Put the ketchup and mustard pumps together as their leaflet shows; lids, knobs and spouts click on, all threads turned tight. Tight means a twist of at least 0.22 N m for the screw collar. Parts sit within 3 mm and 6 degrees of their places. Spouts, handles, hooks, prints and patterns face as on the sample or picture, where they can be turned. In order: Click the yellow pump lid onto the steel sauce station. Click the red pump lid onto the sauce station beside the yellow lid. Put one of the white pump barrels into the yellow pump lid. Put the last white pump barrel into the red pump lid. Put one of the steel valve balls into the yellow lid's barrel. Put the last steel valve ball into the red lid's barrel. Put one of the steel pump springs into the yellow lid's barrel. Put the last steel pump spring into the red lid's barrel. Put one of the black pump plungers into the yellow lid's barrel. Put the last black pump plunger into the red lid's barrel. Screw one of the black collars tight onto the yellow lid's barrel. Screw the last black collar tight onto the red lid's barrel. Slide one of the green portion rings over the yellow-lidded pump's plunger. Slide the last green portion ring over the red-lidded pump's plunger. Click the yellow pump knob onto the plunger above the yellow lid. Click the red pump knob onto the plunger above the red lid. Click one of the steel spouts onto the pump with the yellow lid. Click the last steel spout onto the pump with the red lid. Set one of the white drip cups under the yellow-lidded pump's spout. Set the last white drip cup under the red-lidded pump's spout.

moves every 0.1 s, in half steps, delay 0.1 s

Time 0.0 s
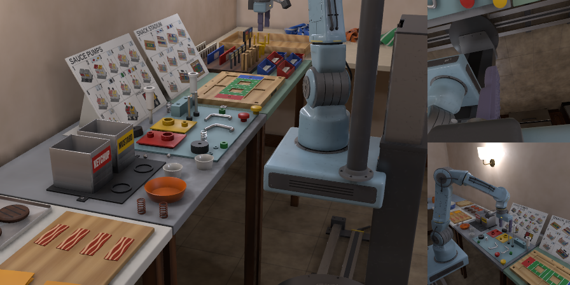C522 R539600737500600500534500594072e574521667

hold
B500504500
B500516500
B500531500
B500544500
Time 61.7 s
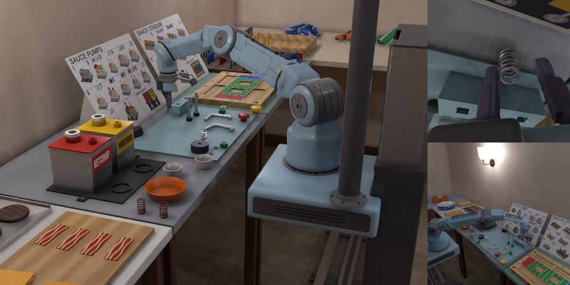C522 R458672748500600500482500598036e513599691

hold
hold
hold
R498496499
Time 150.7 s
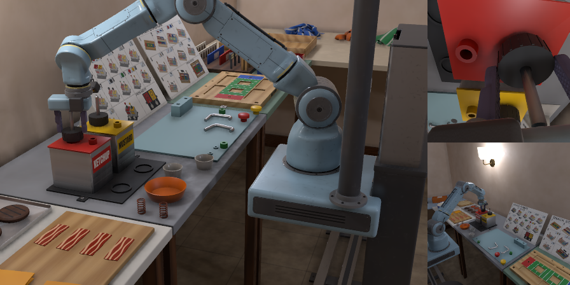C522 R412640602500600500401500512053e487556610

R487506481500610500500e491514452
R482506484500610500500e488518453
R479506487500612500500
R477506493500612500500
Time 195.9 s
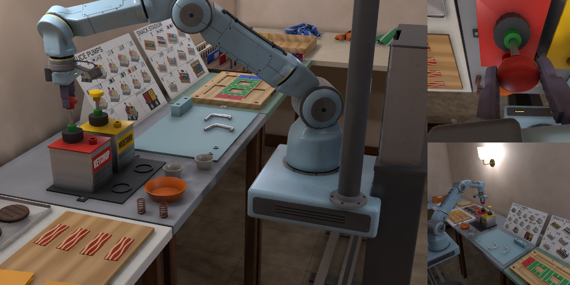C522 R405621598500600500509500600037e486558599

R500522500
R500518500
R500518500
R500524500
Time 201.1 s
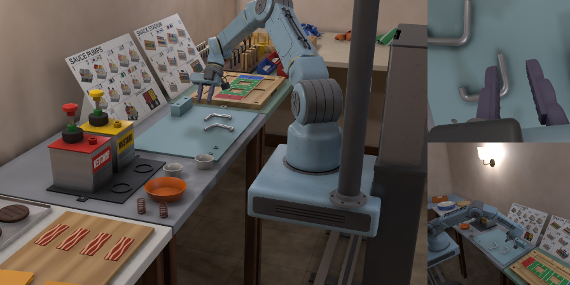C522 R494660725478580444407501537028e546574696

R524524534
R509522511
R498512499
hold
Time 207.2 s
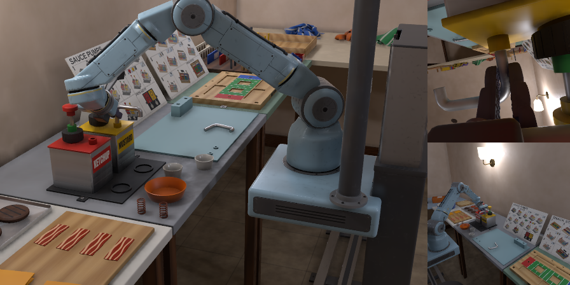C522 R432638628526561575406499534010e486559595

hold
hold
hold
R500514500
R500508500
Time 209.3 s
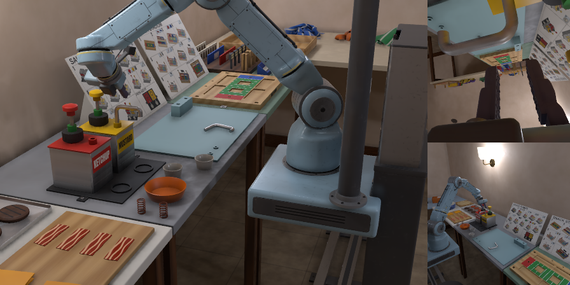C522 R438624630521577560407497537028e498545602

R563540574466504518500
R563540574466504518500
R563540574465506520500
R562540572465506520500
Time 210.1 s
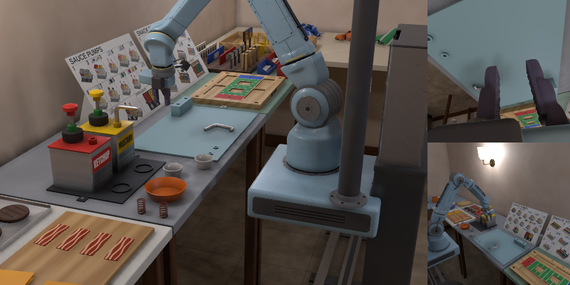C522 R464640661500599512411495546028e520533633

R550532559471504515500
R550530559471504515500
R551530557471504515500
R551530560471504515500
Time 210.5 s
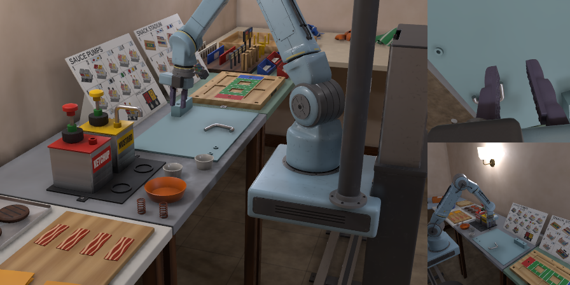C522 R475647673489599491413495550028e530536651

R554530563470506516500
R557532565470506516500
R560532571467504516500
R562534575466504518500
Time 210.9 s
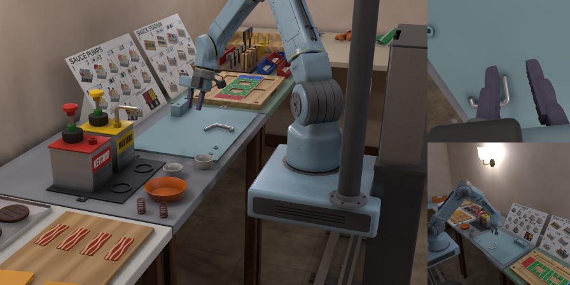C522 R487654687477593470416497554028e544544671

R564534576466506518500
R559532567471504515500
R548528555482502508500
R531526538490502505500
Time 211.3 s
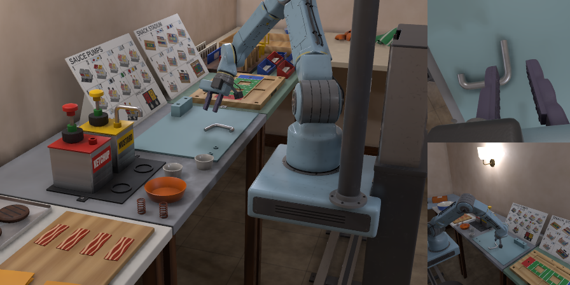C522 R499661703466580451418500557028e561560689

R512526513
R500520500
hold
R498502499
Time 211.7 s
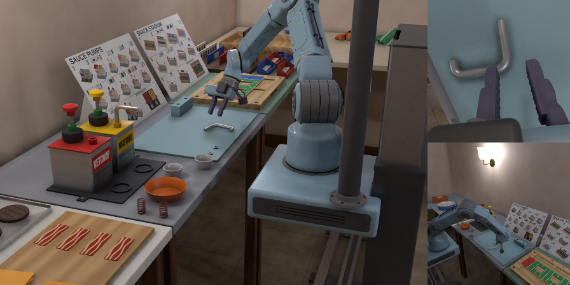C522 R502665706464578449418500558028e565567694

hold
hold
R495510493
R489520485
R483530480
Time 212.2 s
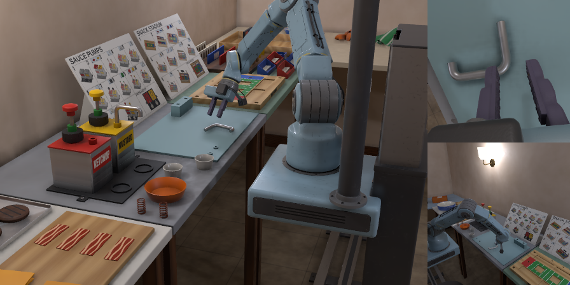C522 R501667704464579449418500558028e564567694

R481534479
R484532481
R489520488
R494510495
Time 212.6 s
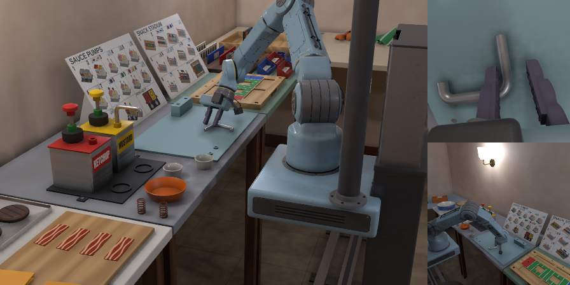C522 R498673700465579449418500558028e562571696

R498502499500502500500
hold
R500500500500500500473
hold
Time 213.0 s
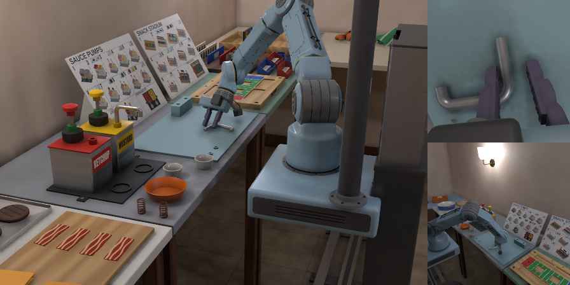C522 R497674700464579450419500558028e561572696

hold
hold
hold
hold
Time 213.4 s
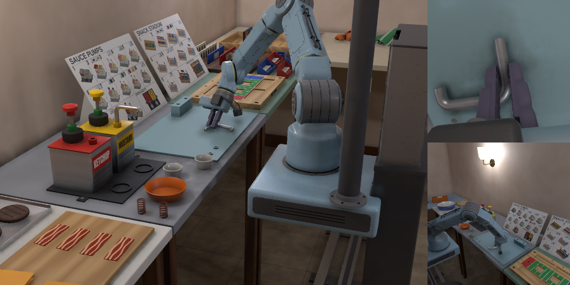C522 R497674700464579449419500558011e561572696

hold
hold
R500490500
R500472500
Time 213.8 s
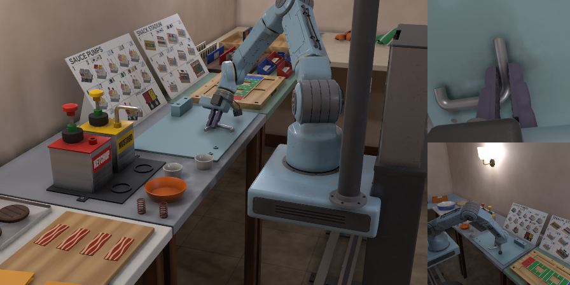C522 R497674700464578449419500558010e561572696

R498452496503500500500
R494438492505498497500
R489430485511498494500
R484430478516498490500
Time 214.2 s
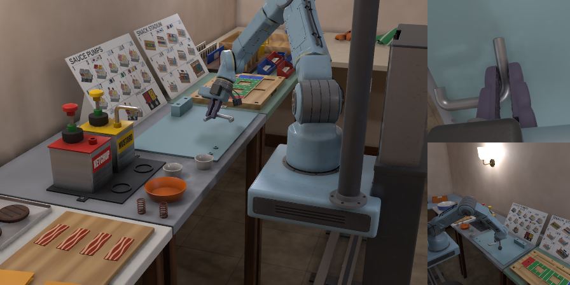C522 R496663699466581452418500558010e561564692

R480436472519496490500
R473442464520496489500
R469444457522496487500
R464448450523496486500
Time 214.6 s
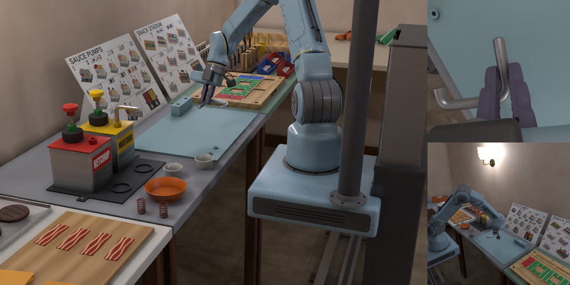C522 R492649692473589464417498555010e555548679

R456454444525496487500
R450460435527496487500
R447464430529496485500
R445468429530496484500
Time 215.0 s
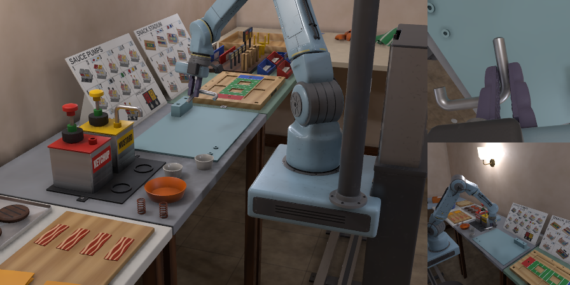C522 R482639679484597481415496552010e545536661

R444468427530496484500
R445470426529496485500
R445470426529496485500
R442470426529496485500
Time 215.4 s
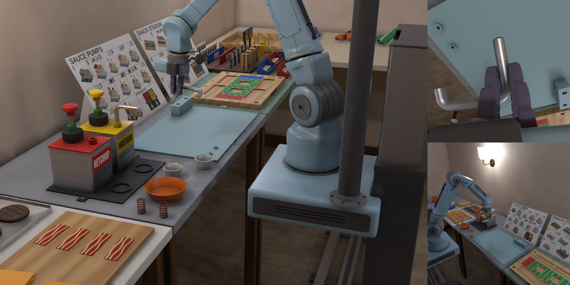C522 R472634665494600500413495549010e534530642

R439468423530496484500
R441468422530496484500
R441468422530496484500
R442468423530496484500
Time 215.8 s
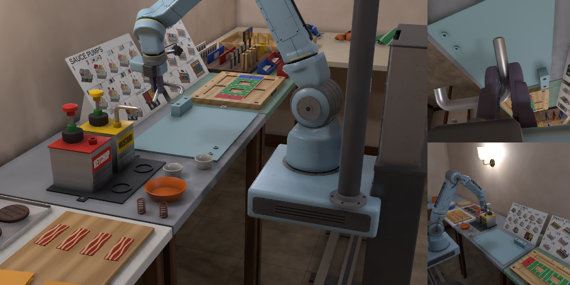C522 R458626647506597525410495544010e524530628

R442466423530496484500
R442466420530496484500
R441468422529496485500
R441468422529496485500
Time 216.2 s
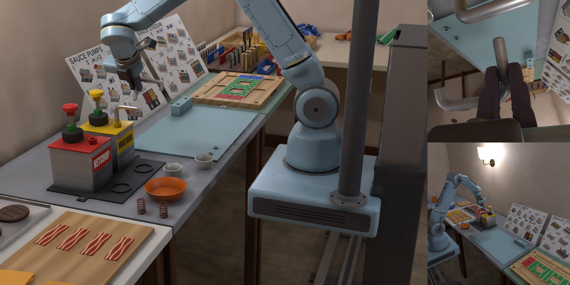C522 R445619630516587546409496540010e511535616

R442470423529496482500
R447476427527496484500
R451486434525496487500
R456494441520496489500
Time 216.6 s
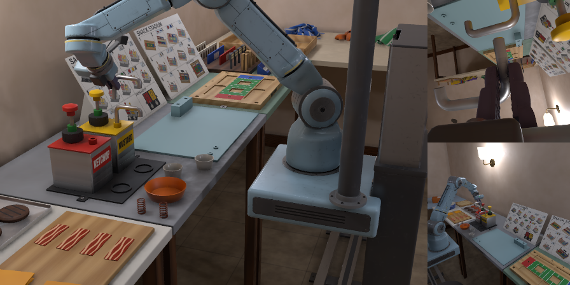C522 R433612613523574564407498537010e498545601

R458506448518498489500
R463518452514498491500
R469530460510498495500
R477538469505500497500
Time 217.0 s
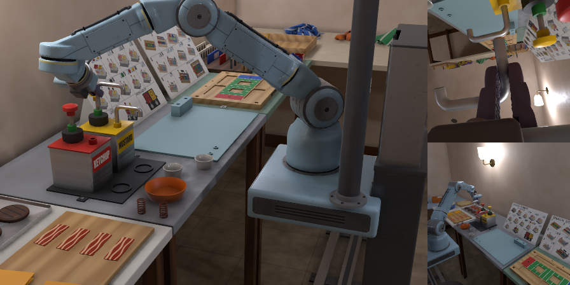C522 R424615602527563573406500535010e488558587

R483548477
R488558484
R492560491
R494550498
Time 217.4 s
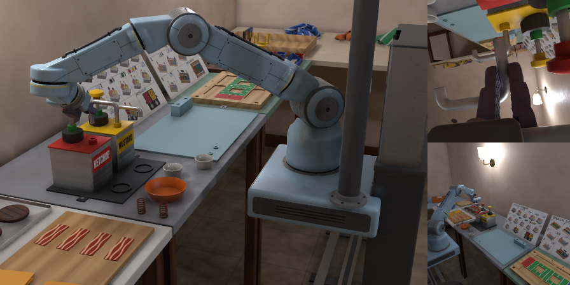C522 R421626597527562574406500535010e483568582

R498534499
R500516500
hold
hold
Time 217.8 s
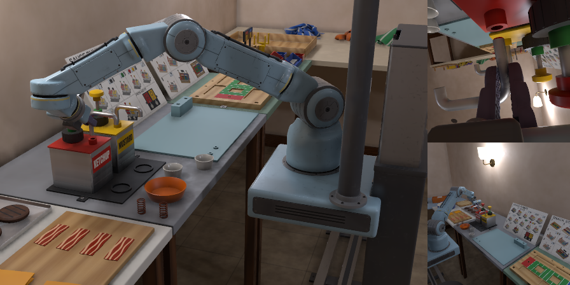C522 R421632597527562574406500535010e480572582

hold
R502510501502498501500
R503520503
R502524501503498500500
R500524500
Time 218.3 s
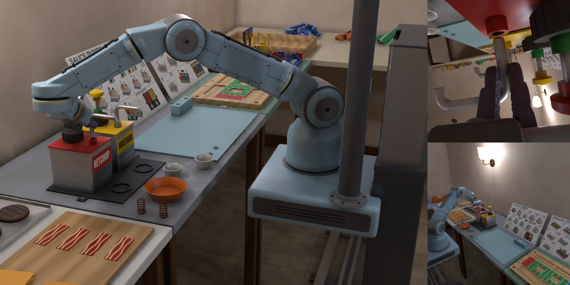C522 R421634597526562574406499534010e480572582

R500524500
R500518500
R500516500
R500520500
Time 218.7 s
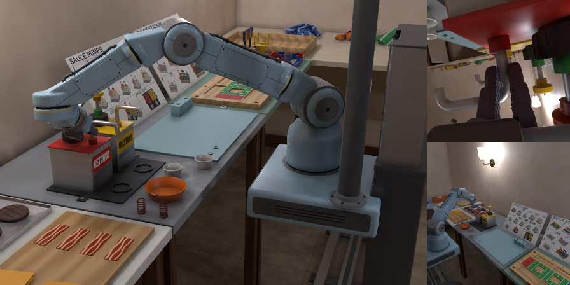C522 R421638597526561575406499533010e479574582

R500526500
R500532500
hold
hold
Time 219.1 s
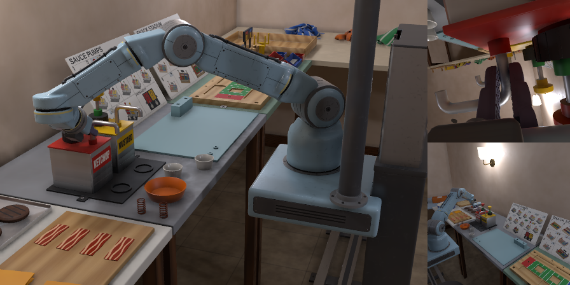C522 R421639597526560576406498534011e479575581

R502520501
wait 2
R503510500
R501500498
R501498498
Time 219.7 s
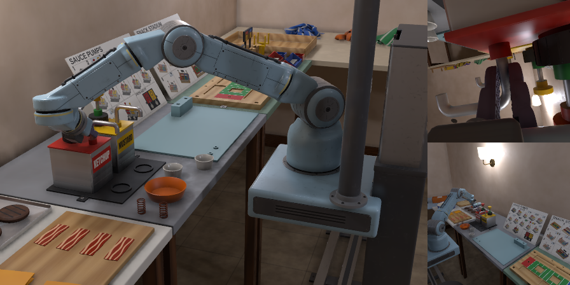C522 R421640597526560576406498533010e479575581

hold
hold
R501500498499500502511
R503500497
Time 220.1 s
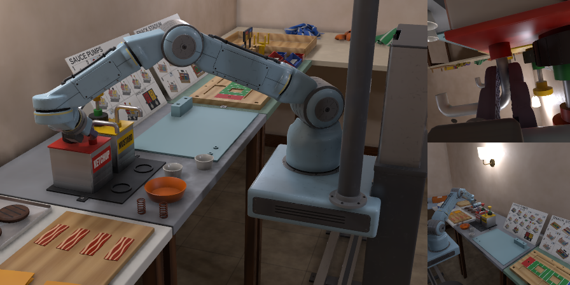C522 R421640597526561575406499533010e479575582

R501492487
R501482472500502500500
R511478457502508507500
R525480450504518514540
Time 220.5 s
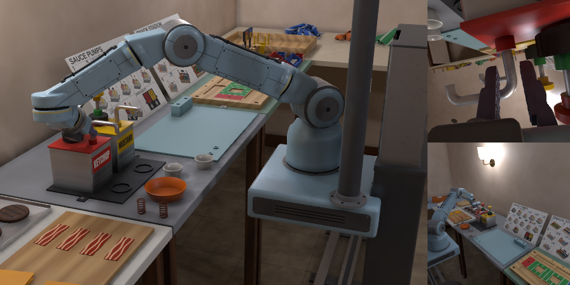C522 R421637593526561575406498534022e480574580

R536478452507530522540
R542480457512538529540e516478488
R551482472512542532530e518468500
R557482486512544535500
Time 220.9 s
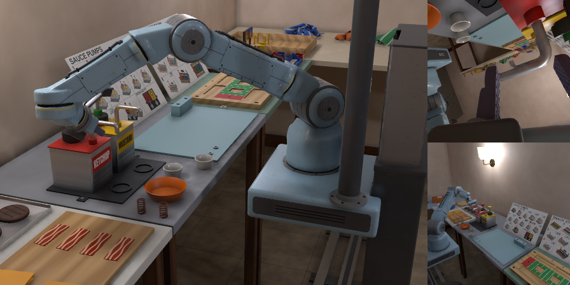C522 R429633583532562572419479554061e483571575

R561484500512546535500
R560488510512546535500
R564492527514552539500e542442510
R571492538517558544500e555436498
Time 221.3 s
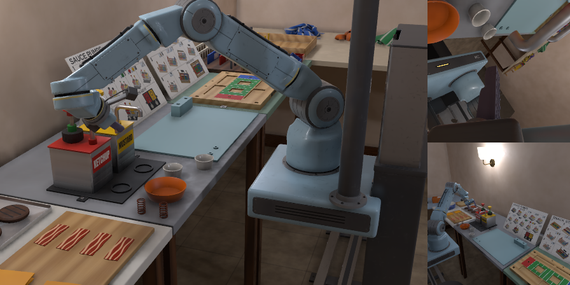C522 R443630584538565566450455574070e489560579

R573496544519562548500e561436497
R570500553518564550500e557440510
R569504555518564550500
R568506556519564551500
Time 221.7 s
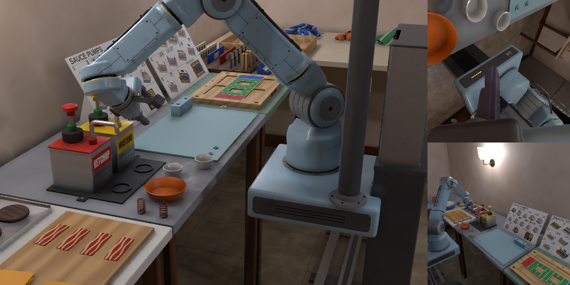C522 R458629594542572556507436577070e501546579

R565512554519564551500
R560518552519562548500
R552524547516556543500
R544528544514552542500
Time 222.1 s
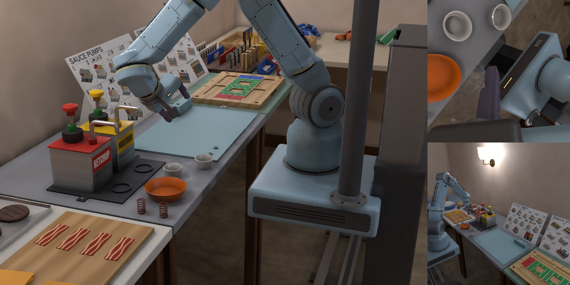C522 R472632606537580547562441552070e512536585

R541534544516552540500
R537538543514550539500
R528544541514550539500
R522548535514548539500
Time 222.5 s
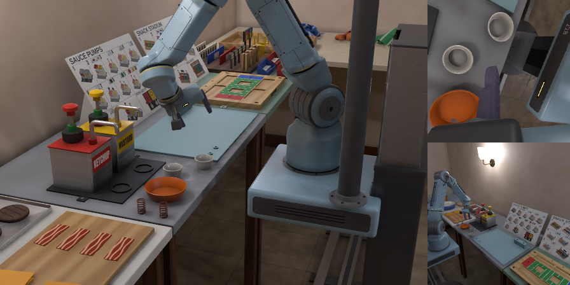C522 R480640616529586543591461516070e517533587

R516554530514548539500
R512558529513548537500
R506562527512542532500
R502564523510534528500
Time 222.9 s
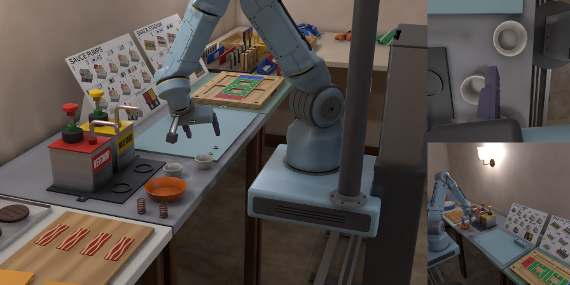C522 R484652623520588543597488479070e514536584

R501554517507520517500
R501540514502510507500
R501522508
hold
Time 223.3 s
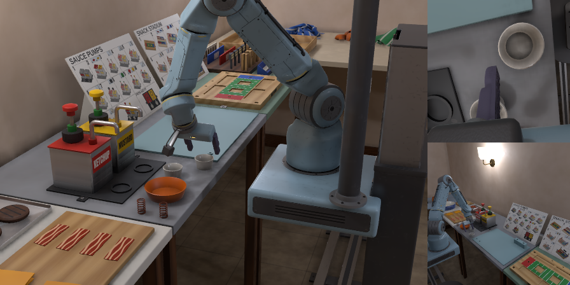C522 R484662626517588544594500466070e505544579

hold
hold
R500510506
R502524513
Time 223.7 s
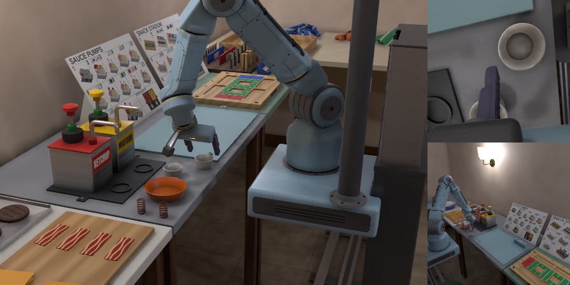C522 R484663626516588544594499466070e504544580

R504534520
R507538522502498501500
R507532517
R505522510500500500482
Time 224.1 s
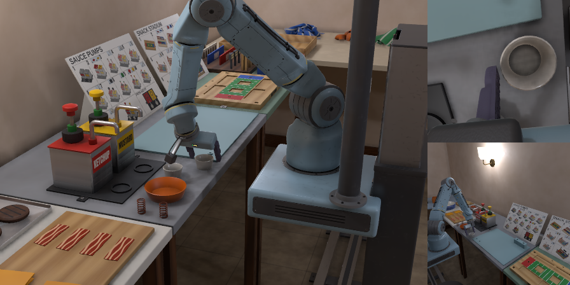C522 R485670630516588544594500467070e498550579

hold
R502502501
hold
R500498500
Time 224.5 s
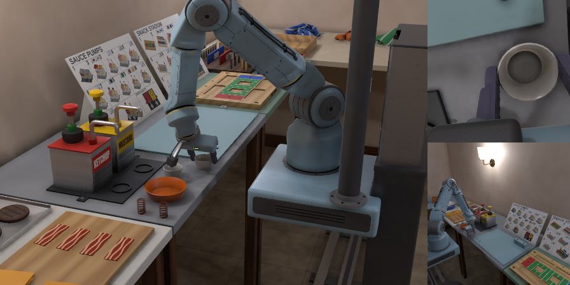C522 R486672631516588544594500466055e495552579

R498482499500498500500
R494466498500492500497
R480458493500480500500
R461460487500466500500
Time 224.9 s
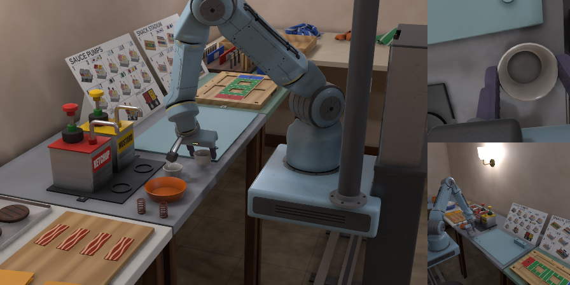C522 R485667631514588545596500471054e499549580

R436470476500452500500
R416478469502440501500
R401486464502432501500
R395488462500430500500
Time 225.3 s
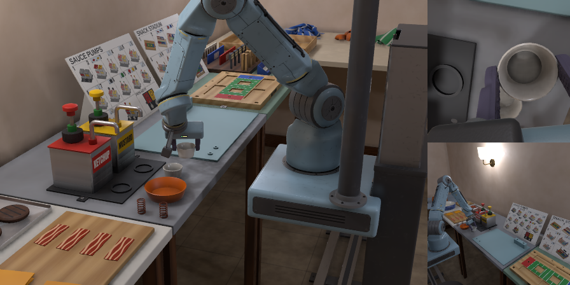C522 R470661625496588547600500509054e504545577

R403494466500434500500
R413500472500442500500
R428516485500452500500
R439528500502462501500
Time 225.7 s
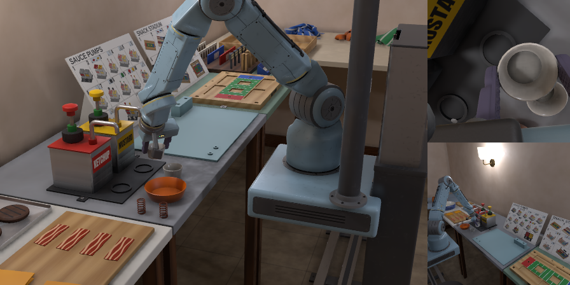C522 R450661618476588540585500553054e503546578

R461532503502478501500
R482528503499492502500
hold
R499504502
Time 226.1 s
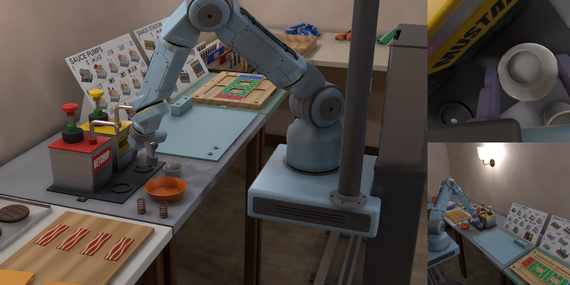C522 R442667619470588536576500565054e496552578

hold
hold
R503510500
R504518498
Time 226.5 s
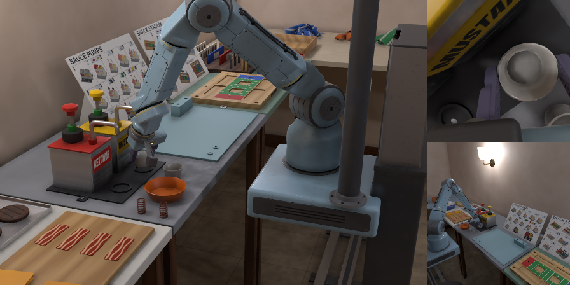C522 R442667619469588536576501565054e496553578

R503520497
R501516498
hold
hold
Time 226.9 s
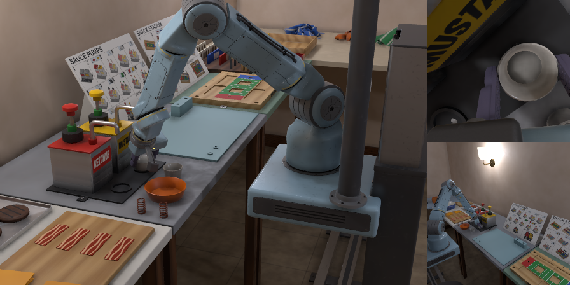C522 R443671619469588536576500564054e494556575

R500502500
hold
R500500500
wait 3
R500500500500500500510
hold
R500502500
